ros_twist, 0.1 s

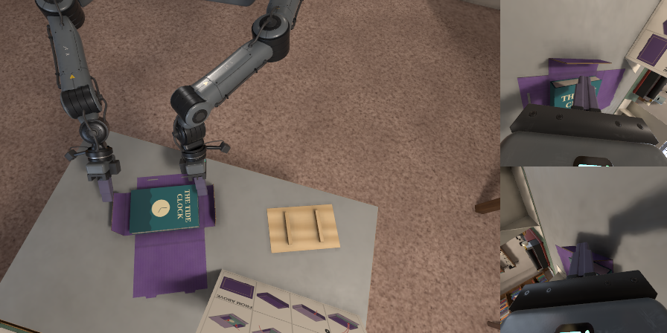R 802 -212 50, 73 13 -67, -65 -16 -74, 0. L 744 68 69, 56 19 -81, 79 20 59, 0. Base. Camera 975 200 890, -38 0 -93, -14 99 6

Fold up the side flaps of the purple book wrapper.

right_twist: {linear: {x: 0.034, y: 0.060, z: 0.055}, angular: {x: 0.00, y: 0.00, z: 0.00}}
right_gripper: {position: 0.000}
left_twist: {linear: {x: -0.001, y: 0.018, z: -0.053}, angular: {x: 0.00, y: 0.00, z: 0.00}}
left_gripper: {position: 0.000}
cmd_vel: {linear: {x: 0.000, y: 0.000}, angular: {z: 0.00}}
